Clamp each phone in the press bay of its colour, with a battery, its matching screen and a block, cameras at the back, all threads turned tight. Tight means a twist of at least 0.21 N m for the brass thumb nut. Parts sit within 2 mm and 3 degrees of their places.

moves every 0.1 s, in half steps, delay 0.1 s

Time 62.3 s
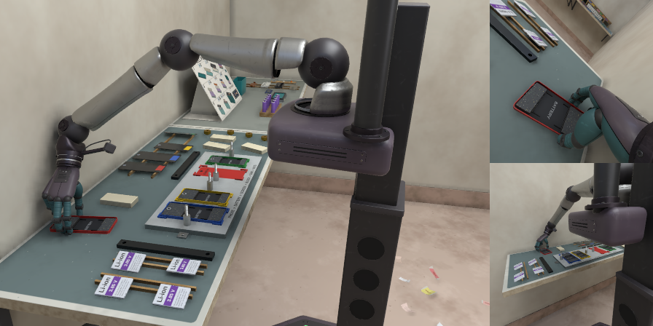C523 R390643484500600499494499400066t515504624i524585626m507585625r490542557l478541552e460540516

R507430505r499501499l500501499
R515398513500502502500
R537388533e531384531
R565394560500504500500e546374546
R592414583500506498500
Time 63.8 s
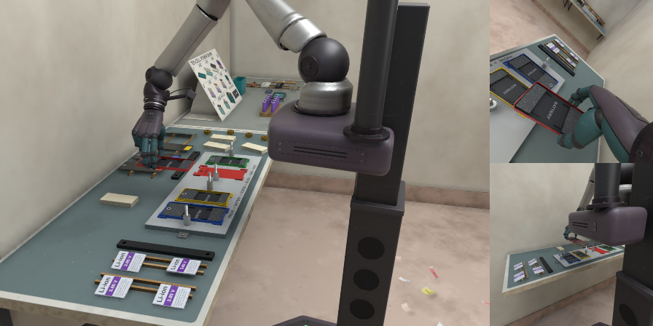C523 R442617531500600499484499401066t515504624i524585626m507585625r489543556l478542551e496497548

R629498615500508500500
R629500615500508498500
R627504613500506498500
R615518603
R594540583
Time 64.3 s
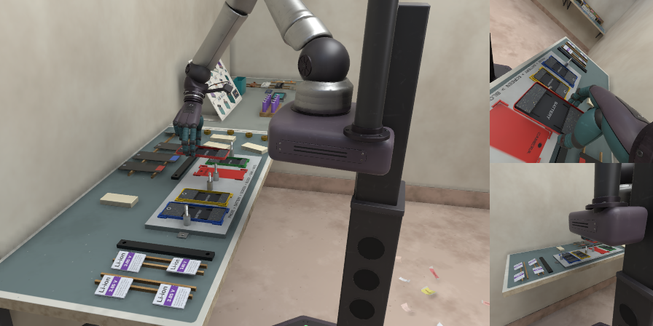C523 R466618554500600499479499402066t515504624i524585626m507585625r489543556l478542551e512494557

R567564558
R539586533e498564539
R519586514e486564531
R507568503
R502542498
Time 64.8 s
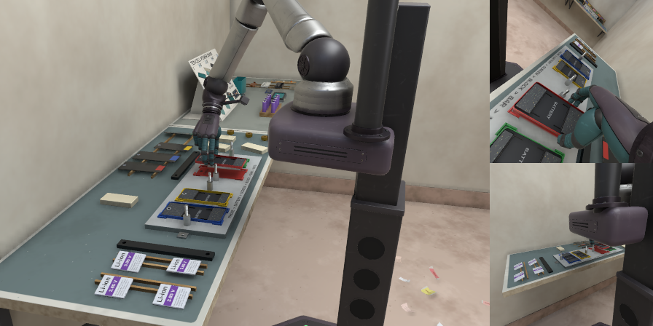C523 R475632562500600499479499402066t515504624i524585626m507585625r489543556l478542551e513505564

R502520498
R502508498
R502502498500502500500
hold
hold
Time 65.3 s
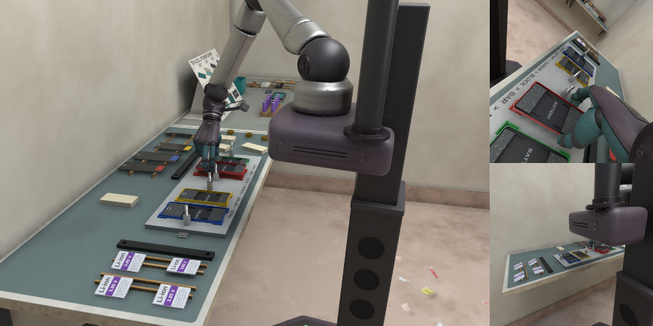C523 R475635562500600499479499402066t515504624i524585626m507585625r489543556l478542551e512507565

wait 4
R500498498
hold
hold
hold
R502500498
hold
hold
R502498498
hold
hold
R502500498
R499504496
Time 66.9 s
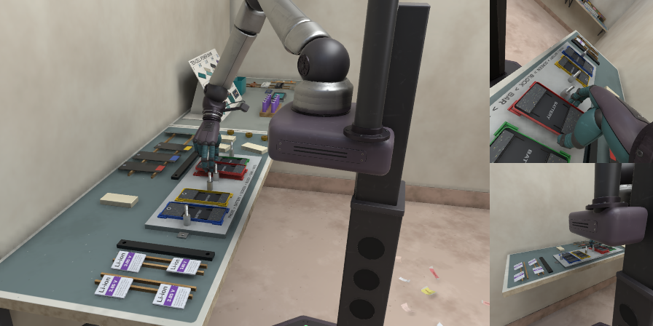C523 R474635561500600499478499402066t515504624i524585626m507585625r489543556l478542551e512507565

R499510494
R499512494
R499514494500498502500
R499514496
R500512498
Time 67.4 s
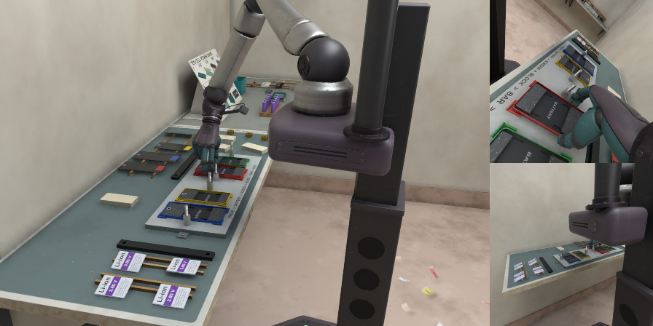C523 R474638561500600499479499402066t515504624i524585626m507585625r489543556l478542551e512509566

R502508498
R502506498
hold
hold
hold
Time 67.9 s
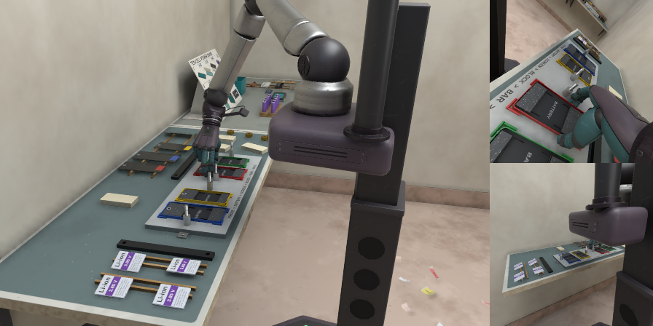C523 R474639561500600499479499402066t515504624i524585626m507585625r489543556l478542551e512510566

Rt500516500i499492500m500492499
Rt500506500i499497500m500497500
Rt500499500i500501500m500501500
Rt500497500i500503500m500503500
Rt500496500i500505500m500505500
Rt500496500i500506500m500508500r500498503l500500502
Rt500496500m500508500r500498506l501498505
Rt500498500m499507500r500499505l501497505
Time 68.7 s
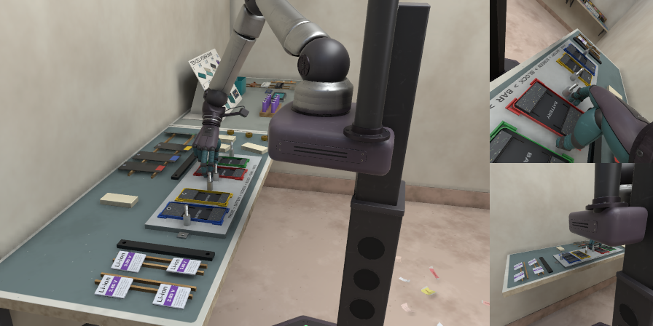C523 R474639561500600499479499402079t515498624i524592626m507593625r490541559l478541553e512511566

R502498500t500501500l501498505
R502480498t500503500m500499500r500500505l501499504
R502458498t500508501i500497500m500494500r500500503l501500502
R502426498t500513501i499494500m500491500r500500499l500501498
R502406498t500499500i500501500m500500501r500500502l500500501
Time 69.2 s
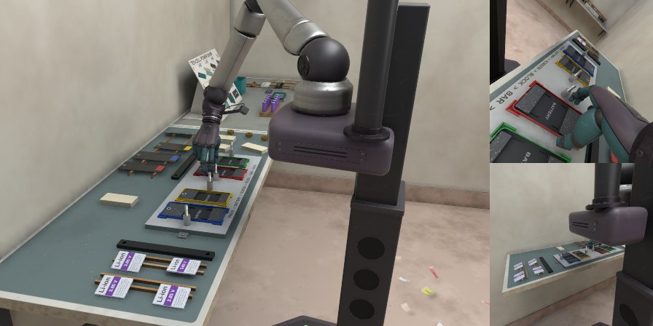C523 R474634561499600499479499402070t515505625i524590626m506590625r490541564l479539558e513507565

R502412500m500503500r500500502
R502432498l500500502
R500460498r500500501l500500501
R500480498
hold
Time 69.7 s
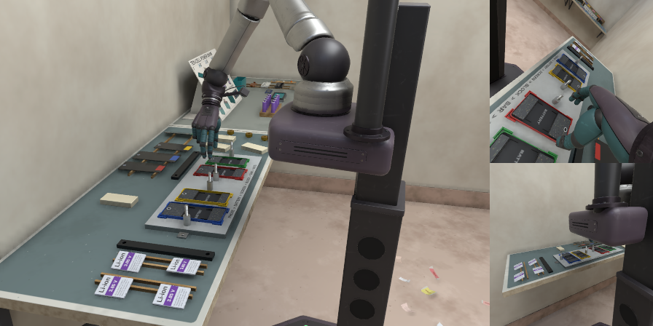C523 R474622561500600499479499402078t515500625i524593626m506593625r490541566l478539560e516497561

hold
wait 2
Rt500499500i499502500m500496500
Rt500495500i497506500m499478493
Rt500491499i494510499m499457473
Rt500490498i493509498m500459456
